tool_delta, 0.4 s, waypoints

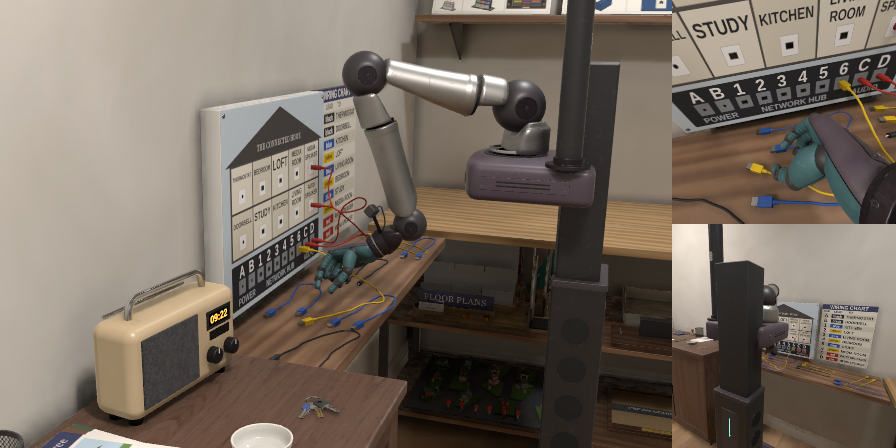R -18 549 1667, -49 72 -48, -70 0 71, 14, tips 15 26 124, 15 68 126, 6 44 74, -10 40 66, -22 39 60. Base. Camera 624, 0 24 97, 100 -1 0

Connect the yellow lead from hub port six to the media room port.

R503491571500500501499t500500501i500500500m500499499r500500500l500501500 B500500500
